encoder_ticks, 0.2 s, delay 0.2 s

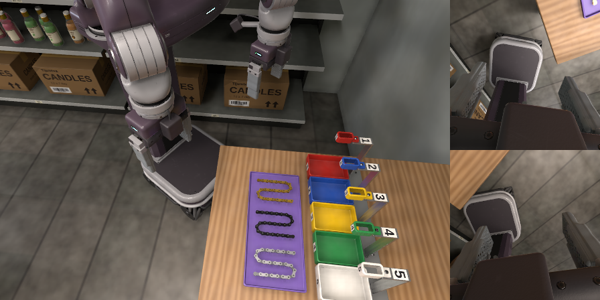R joints 23 13 35 98 0 34 -23, 387 -330 1008, 0 0 -100, 0 -100 0, 90. L joints -30 30 18 96 0 36 30, 414 -18 994, 0 0 -100, 0 -100 0, 94. Torso joints 778. Camera 683 -502 1450, -37 45 -81, 77 64 0
2313,2191,2447,3168,2048,2434,1783,90,1704,2393,2256,3137,2047,2454,2392,94,778

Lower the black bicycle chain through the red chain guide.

2263,2253,2434,3106,2048,2449,1784,60,1717,2367,2270,3172,2048,2432,2379,94,778
